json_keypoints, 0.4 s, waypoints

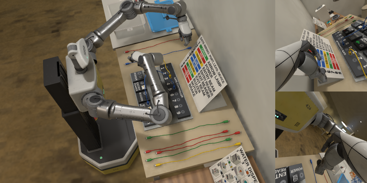R 383 46 1054, -10 38 -92, -70 63 34, 17, tips 16 27 122, 17 74 123, 7 47 80, -11 43 71. L 728 114 1055, -5 -6 -100, -16 99 -5, 17, tips 16 -27 122, 18 -74 124, 6 -47 80, -11 -43 71. Base. Camera 315 -1079 2399, 2 56 -83, 97 -22 -13
{"right": {"points": [395.2, 0.0, 1164.3, 395.9, 34.1, 1047.7, 369.9, 57.6, 1060.4], "thumb": [15.9, 27.3, 122.2], "index": [17.4, 74.1, 123.4], "middle": [7.1, 47.4, 80.2], "ring": [-10.7, 43.3, 71.0]}, "left": {"points": [733.8, 121.0, 1174.3, 725.2, 132.5, 1053.7, 731.2, 95.7, 1055.5], "thumb": [15.8, -27.0, 122.1], "index": [17.6, -74.5, 123.6], "middle": [6.4, -46.6, 80.1], "ring": [-10.7, -43.3, 71.2]}, "base": [0.0, 0.0, 0.000]}

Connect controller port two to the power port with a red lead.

{"right": {"points": [408.4, 170.8, 1159.9, 384.9, 181.4, 1041.3, 368.2, 212.3, 1053.1], "thumb": [16.1, 27.2, 122.2], "index": [17.3, 74.1, 123.4], "middle": [7.1, 47.4, 80.3], "ring": [-10.7, 43.2, 71.0]}, "left": {"points": [747.2, 243.0, 1163.5, 774.9, 256.1, 1046.0, 778.8, 218.8, 1048.8], "thumb": [16.2, -26.9, 122.2], "index": [17.8, -74.2, 123.6], "middle": [6.2, -46.8, 79.6], "ring": [-10.8, -44.1, 70.8]}, "base": [0.0, 0.2, 0.000]}
